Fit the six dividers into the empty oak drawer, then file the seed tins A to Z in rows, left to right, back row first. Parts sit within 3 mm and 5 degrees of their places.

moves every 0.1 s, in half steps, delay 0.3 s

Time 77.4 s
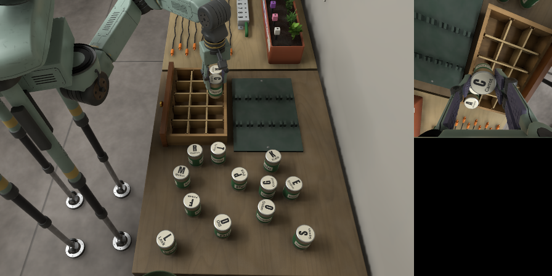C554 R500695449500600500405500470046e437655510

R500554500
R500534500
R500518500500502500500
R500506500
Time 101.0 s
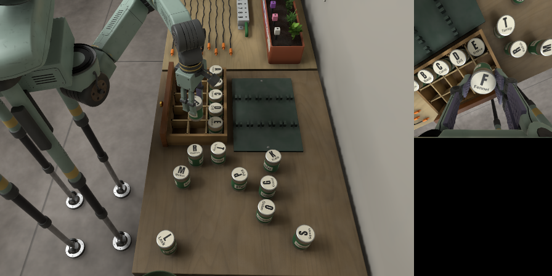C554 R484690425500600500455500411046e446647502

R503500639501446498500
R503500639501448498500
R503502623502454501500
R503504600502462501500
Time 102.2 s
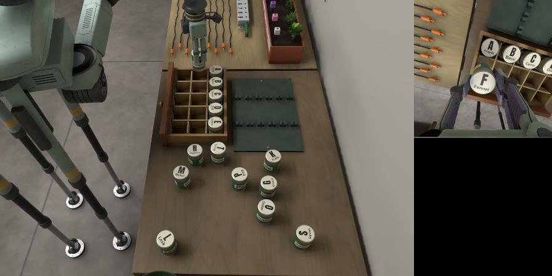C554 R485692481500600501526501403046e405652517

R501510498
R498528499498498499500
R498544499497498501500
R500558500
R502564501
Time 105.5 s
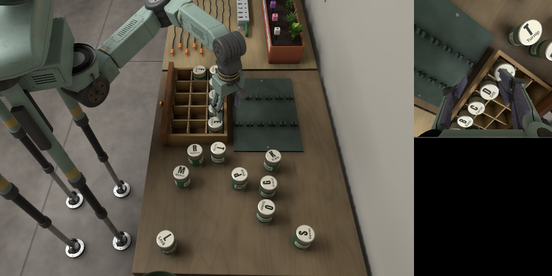C554 R511704422499600500412499453066e457659498

R561500371499588497500
R560500373498586499500
R558500376498584499500
R555502384499578497500
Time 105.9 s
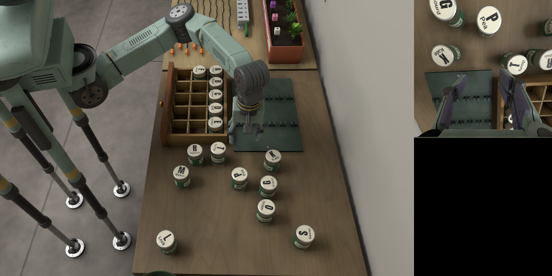C554 R524704395499600500401499515066e476658474

R546504404499566497500
R531508440499542497500
R517514471499520497500
R510514492499508497500
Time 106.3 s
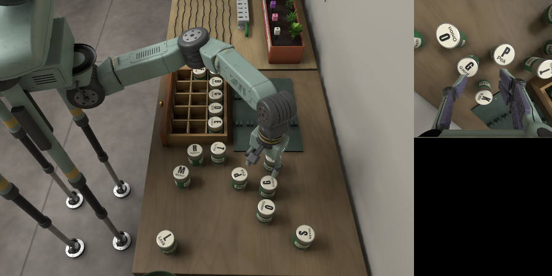C554 R535704370499600500426499567066e487659447

R504510498
R502504501
hold
hold
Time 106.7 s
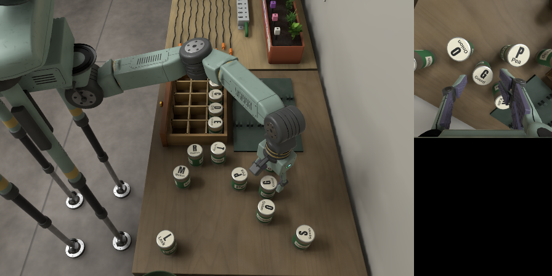C554 R538706363499600500437499577066e489661437

hold
R502504501
R502508501500498500500
R502518501
R500526500
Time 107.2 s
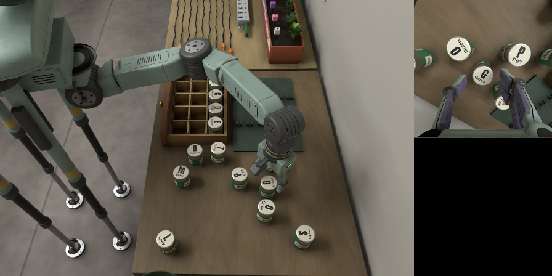C554 R538706364500600500437500577066e489661437

R499532502
R499530502498500499478
R500522500
R500512500
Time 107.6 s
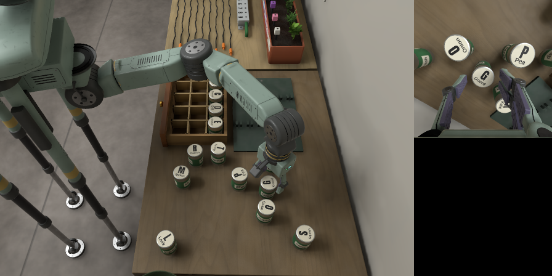C554 R539710364500600500436500577066e489663438

R500504500
hold
hold
hold
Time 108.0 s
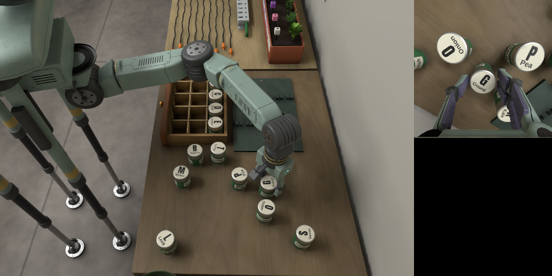C554 R538714364500600499436501577055e489665439

R500500500500500500496
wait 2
R500490500
R500474500
R500438500
R498408503500496500500
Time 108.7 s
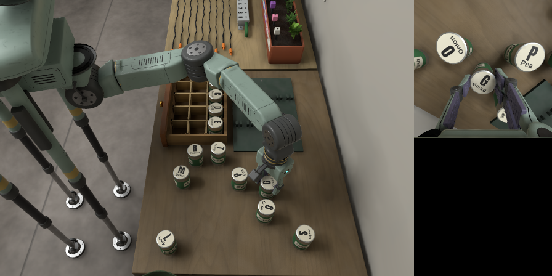C554 R538714364500600499436501577047e489665439

R491398518500484500500
R479412539502468501500
R465444570499440502500
R450476596499418502500
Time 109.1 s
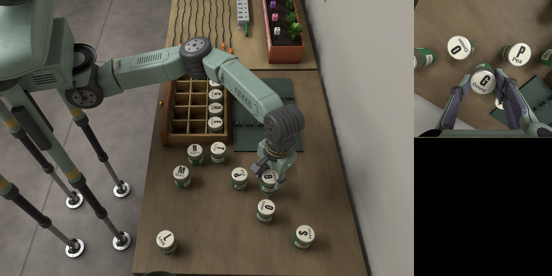C554 R538703364500600499435501576047e488660438

R442496612499404502500
R439500617501398503500
R438500619501396503500
R436500623500394504500
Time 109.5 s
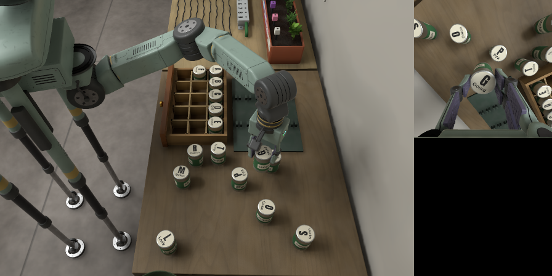C554 R532690377501600499411501545047e484652452

R436500623500394504500e417484611
R436502623501392503500e407482605
R436502623501394503500
R437500618501396503500
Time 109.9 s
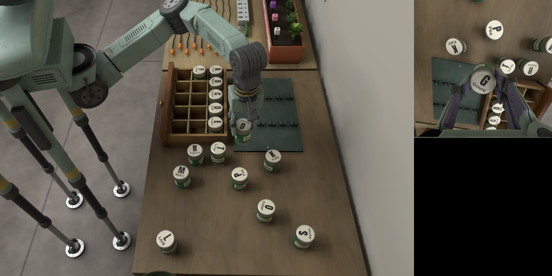C554 R519690401501600499403501474047e471648477

R437500621499394502500
R436500623499394502500e379496570
R437500621499396502500e384514561
R439500617501398503500e381506548
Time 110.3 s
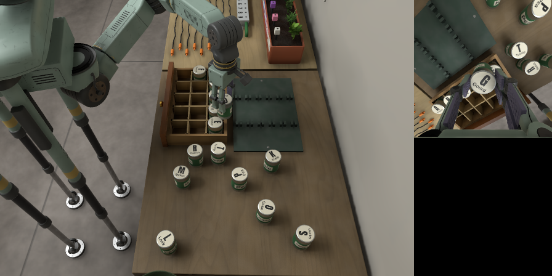C554 R506691427501600499448500415047e450644497

R444500606501408503500
R454502589502424501500
R469506560502448501500
R484510530502472501500
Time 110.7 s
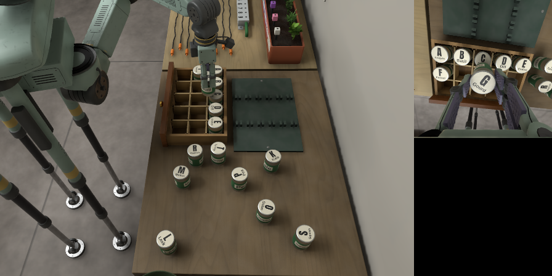C554 R492690452501600499521499402047e424644510

R494510510
R499508502500498500500
hold
hold
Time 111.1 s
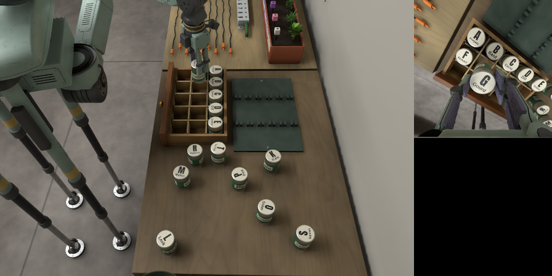C554 R485691465500600500557500418047e409642512

R502500501500500500500
hold
R500500500
R498504499
R498510499
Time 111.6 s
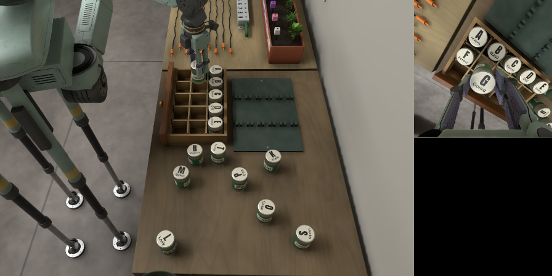C554 R485693465500600500558500419047e409642513

R500526500502500501500
R500544500
R500558500
R500562500
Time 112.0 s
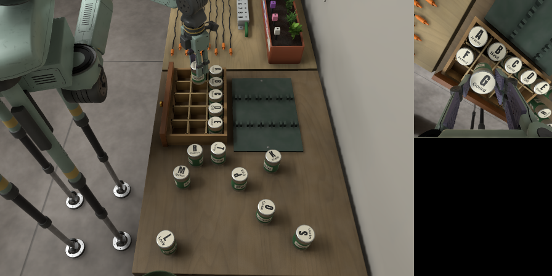C554 R485694465500600500558500419047e409643513

R500560500
R499552497
R500536500
R500518500
